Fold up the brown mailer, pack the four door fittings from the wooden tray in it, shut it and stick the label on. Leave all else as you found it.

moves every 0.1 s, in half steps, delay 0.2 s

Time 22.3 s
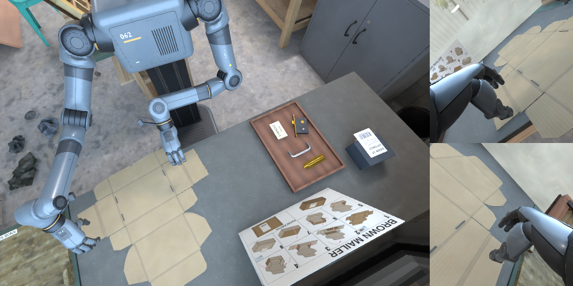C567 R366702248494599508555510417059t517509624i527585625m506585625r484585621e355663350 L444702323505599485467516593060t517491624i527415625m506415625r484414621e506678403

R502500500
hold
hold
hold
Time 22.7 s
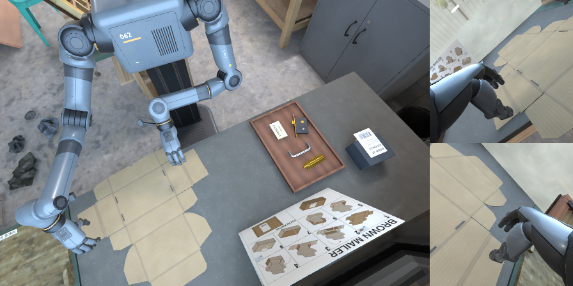C567 R366703248494599508555510417059t517509624i527585625m506585625r484585621e355663350 L444702323505599485467516593060t517491624i527415625m506415625r484414621e506678404

R499532486 L501534504
R497560474 L502564508
R498560480 L503562505
R498546492 L502546502
R500532500500500500500 L500530502
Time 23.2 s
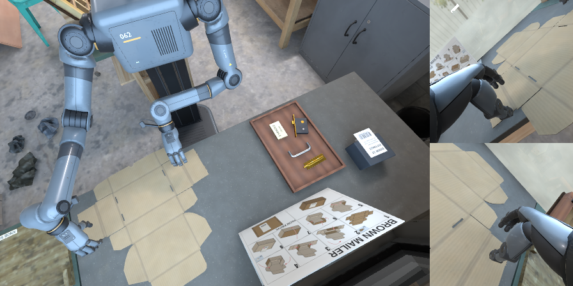C567 R366709245494599508555510417059t517509624i527585625m506585625r484585621e357661348 L444709324505599485467516593060t517491624i527415625m506415625r484414621e506679406

R500520502 L498518502
R500510502 L500510500
hold
hold
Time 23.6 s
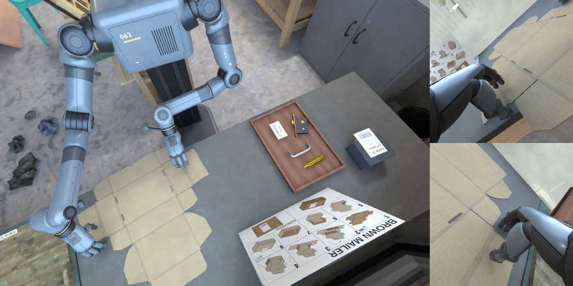C567 R366717244494599509555510417059t517509624i527585625m506585625r484585621e359661346 L444716324505599485467516593060t516491624i527415625m506415625r484414621e506680408

Lt501501499
hold
R500506500
hold
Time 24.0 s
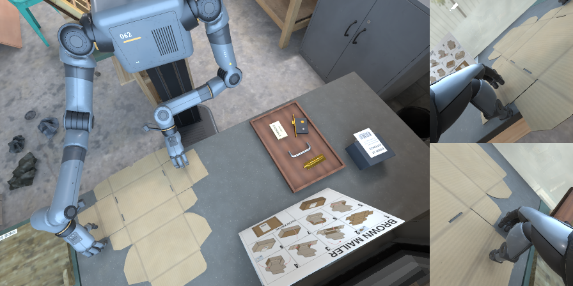C567 R366717244495600508555510417059t517509624i527585625m506585625r484585621e359661347 L444716324505599485467515593060t516491623i527415625m506415625r484414621e506680408

R500508500
Lt501500501
Ri500501500
hold
R500506502 L500506498
R503504514 L497502484t501501500e497496484
R508500527 L497500474
R512500530502502502500 L510500479500502498500
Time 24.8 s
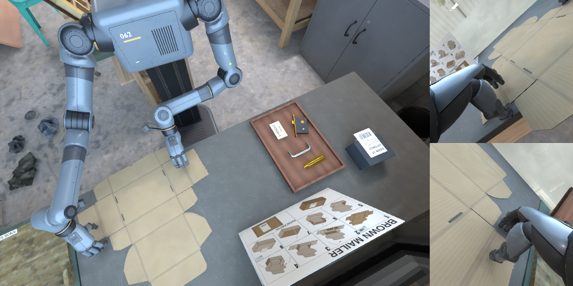C567 R366717244495600508555509417060t517509624i527585625m506585625r484585621e359661347 L444716324505599485467515593060t516491624i527415625m506415625r484414621e506680408

R514500528502506500500 L529500492500506498500
R518500529500510500500 L544500497498510500500t500499500
R523500532500512500500 L549500498498512500500
R524500536500514500500 L555500499500514500500t500498500
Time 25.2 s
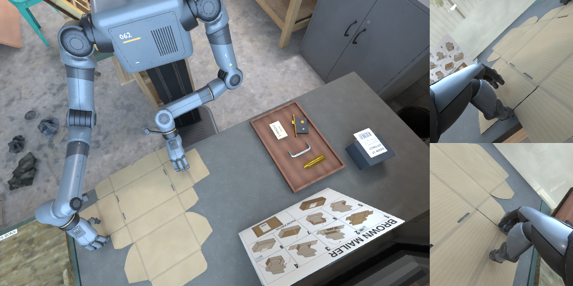C567 R368717250495599509553510416060t517509624i527586625m506585625r484585621e358666353 L446716320505599486469515594062t518493624i527415625m506415625r484414621e508678405

R524500538500514500500 L556500496500514500500e561478518
R527500541502514500500i500499500 L560500495500516500500t499498500e563472517
R530498545502516500500 L564500495500516500500e560470522
R532498546500516500500 L564500495500516500500e558468523
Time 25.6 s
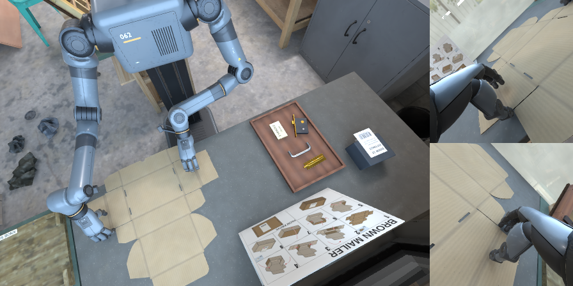C567 R373717258495600509544510411060t517509624i527586625m506585625r484585621e358673362 L458716320503599485479515596061t518492624i527415625m506415625r484414621e520675410

R535500550500516498500 L564500495500516500500e557464521
R535500550500518498500 L566500494498518500500t499500500e556460521
R535500550500518500500 L566500492500518500500t500501500e552456522
R537500551502516500500 L566500492500518500500e545456517
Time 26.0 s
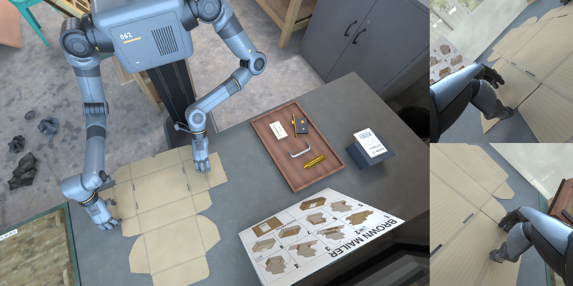C567 R380717268497600509533510406060t517509624i527585625m506585625r484585621e361678373 L472716319502599485491515598060t517491624i527415625m506415625r484414621e533668414

R537500551502516500500 L563502491500518500500e542456514
R537500549500516500500 L560500492500516500500e537456511
R537500547500516500500e517510541 L558500492500516500500e532458507
R536500545502514500500e499506535 L553502491500516500500e528460506
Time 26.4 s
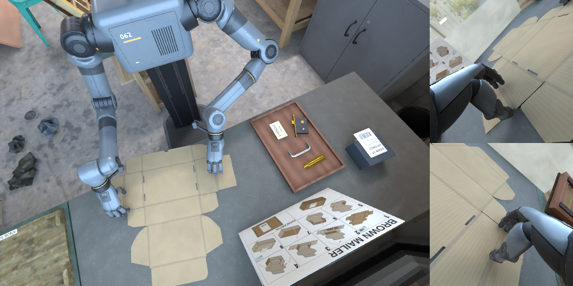C567 R388717279498599510519510402060t517509624i527585625m506585625r484585621e365683384 L486716317499599485505515599060t517492624i527415625m506415625r484414621e544658418

R536500544502514498500e486500530 L549502492500514500500e525462503
R533500542500514498500e485498526 L545500492500512500500e520464500
R531502538500512500500e497502523 L542500493500512500500e518468498
R527500533502510500500e507504521 L535500493498510500500t499500500e514472497
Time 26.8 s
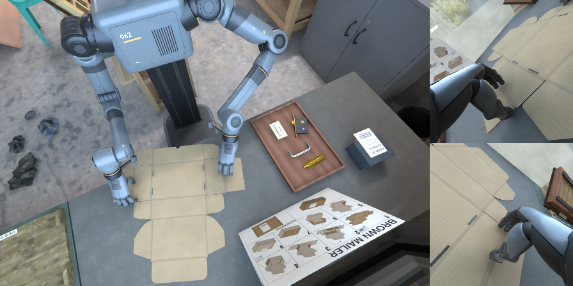C567 R396717290499599510508510401060t517509624i527585625m506585625r484585621e366684392 L498716315497599485517515597061t517492624i527415625m506415625r484414621e550649419

R524500526502508500500e501500514 L529502494500508500500e511476496
R513502514e495498505 L518502496
R503502503 L506502499500502500500
hold
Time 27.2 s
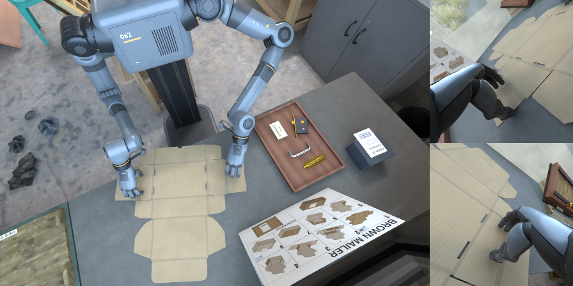C567 R402717297500599510499510401060t517509624i527585625m506585625r484585621e366684397 L506716314496599485524516596060t517491624i527415625m506415625r484414621e553642418

R500500500 Lt498500500
R497498495 L497500503500498500500
R478486472500494500500 L476486511500492500500
R461474449500486500500 L453474520498486500500
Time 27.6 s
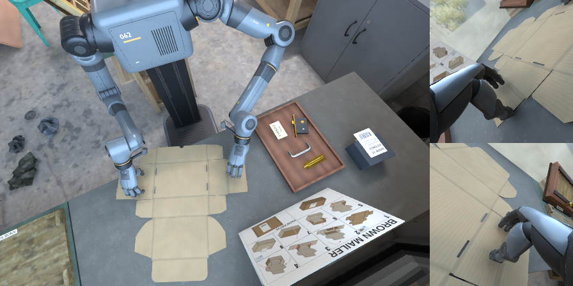C567 R402717298500599510499510401060t517509624i527585625m506585625r484585621e365684397 L507716314496599485525515596060t517491624i527415625m506415625r484414621e554641418

R456482446500484500500 L455484520498484500500t501500500
R461500453500488500500 L472504514500488500500
R480518472500492500500 L487520507
R496528491 L498524502
